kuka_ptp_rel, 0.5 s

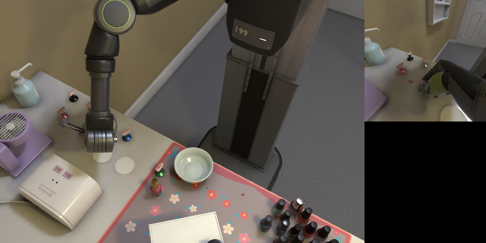R joints 85 34 38 67 90 82 42, 412 -369 30, 21 -62 -75, -97 -19 -12, 4, tips 16 35 114, 20 61 112, 7 50 71, -12 46 63, -26 44 58. Torso joints 822. Camera 754 191 876, -50 -31 -81, -52 85 0

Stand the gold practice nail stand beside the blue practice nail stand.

PTP_REL {A1 1.76, A2 1.08, A3 -0.28, A4 2.17, A5 -0.28, A6 0.67, A7 0.37}
GRIP(0.5)
SET_thumb({thumb_x 0.8, thumb_y 5.7, thumb_z -0.4})
SET_index({index_x -0.2, index_y -2.2, index_z -0.5})
SET_middle({middle_x 0.0, middle_y 0.0, middle_z -3.3})
SET_ring({ring_x 0.0, ring_y 0.0, ring_z -3.7})
SET_little({little_x 0.9, little_y 0.1, little_z -2.6})
